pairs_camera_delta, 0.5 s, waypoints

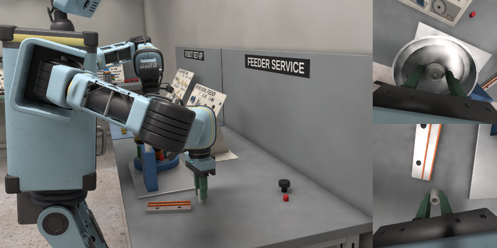R 45 210 1056, 6 97 24, -40 -20 90, 21. L -123 10 1319, 6 97 25, 40 20 -90, 58. Base. Camera 494, -6 -97 -24

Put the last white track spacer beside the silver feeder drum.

R: position x=-47 y=-88 z=+18 grip=-20 | L: position x=+61 y=-70 z=+2 rotation rx=-2.1 ry=-29.6 rz=-7.6 grip=-27
